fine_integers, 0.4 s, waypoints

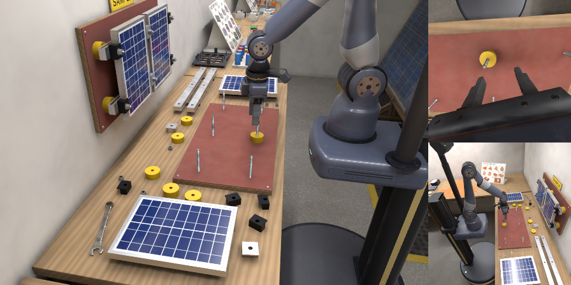R 361 49 121, 1 0 -100, -23 97 -1, 58. Base. Camera 300 1013 604, 16 -84 -52, -98 -19 1
36052,4945,12054,-3684,31122,-69,5766,0,0,0

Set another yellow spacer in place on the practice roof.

41895,18309,10829,-8198,30303,55,5766,-1,7,0
